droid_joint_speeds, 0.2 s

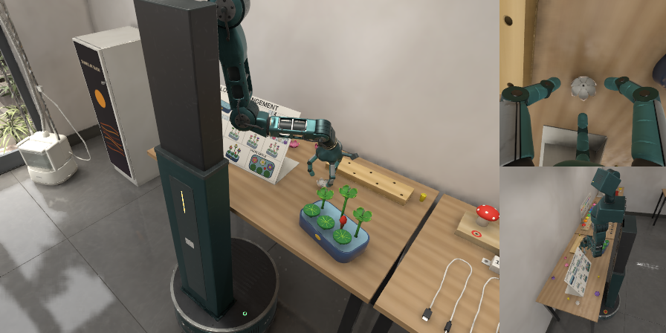R joints 61 2 89 32 -65 126, 299 -284 51, 0 0 -100, -97 23 0, 78, tips 0 -48 152, 41 24 152, -41 24 152. Torso joints 820. Base. Camera -657 -674 845, 62 50 -61, 63 -77 1

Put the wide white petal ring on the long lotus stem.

[0.00, 0.00, -0.04, 0.02, 0.02, -0.04, 0.51, 0.000, 0.024, 0.000, -0.025, -0.011, 0.000, 0.023, -0.015, 0.000, 0.000, 0.000, 0.000, 0.00]
